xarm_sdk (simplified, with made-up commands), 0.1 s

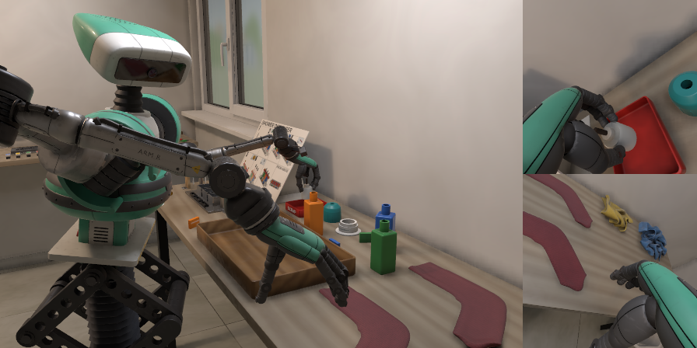R 385 -460 196, 0 0 -100, 100 0 0, 96, tips 15 -12 123, 21 106 124, 4 106 125, -13 107 122, -28 104 102. L 548 497 91, -1 10 -99, -88 -47 -4, 33, tips 15 -23 124, 24 -70 125, 6 -71 125, -10 -43 56, -22 -42 51. Base. Camera 292 -1121 556, 6 97 -25, 100 -6 -2
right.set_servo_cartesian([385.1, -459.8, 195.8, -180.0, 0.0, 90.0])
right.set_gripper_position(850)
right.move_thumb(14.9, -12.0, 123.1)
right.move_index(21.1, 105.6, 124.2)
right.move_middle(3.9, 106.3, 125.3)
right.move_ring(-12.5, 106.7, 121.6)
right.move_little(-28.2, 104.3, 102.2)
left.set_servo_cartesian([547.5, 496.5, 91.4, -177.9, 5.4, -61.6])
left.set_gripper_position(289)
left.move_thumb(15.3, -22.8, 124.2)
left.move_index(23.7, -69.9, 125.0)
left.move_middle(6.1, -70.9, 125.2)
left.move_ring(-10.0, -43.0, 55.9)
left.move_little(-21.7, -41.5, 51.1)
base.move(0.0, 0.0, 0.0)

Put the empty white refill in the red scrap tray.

right.set_servo_cartesian([385.2, -459.9, 195.6, -180.0, 0.0, 90.0])
left.set_servo_cartesian([547.7, 496.5, 76.1, -177.9, 5.4, -61.5])
left.set_gripper_position(158)
left.move_thumb(16.0, -32.4, 122.5)
left.move_index(23.5, -65.6, 124.1)
left.move_middle(6.2, -65.7, 123.8)
left.move_ring(-10.3, -42.4, 56.1)
left.move_little(-21.1, -40.8, 51.4)
